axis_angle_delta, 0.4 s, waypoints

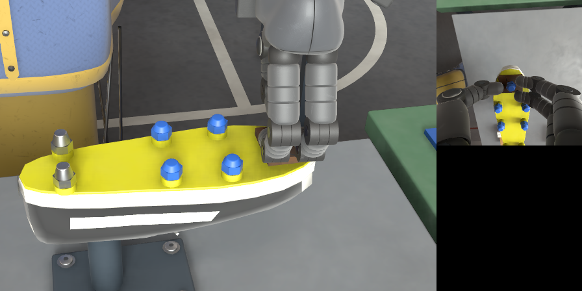R 545 334 177, 0 0 -100, 100 -6 0, 19, tips 0 -22 158, 15 20 160, -15 20 160. Camera 1050 174 568, -77 16 -61, 17 99 4

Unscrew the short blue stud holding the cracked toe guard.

position: 0.1 0.1 0.0; rotation: 0.00 0.00 -1.00 11.6; gripper: 2.1; thumb: 0.0 -0.1 0.0; index: 0.0 0.1 0.0; middle: 0.0 0.1 0.0
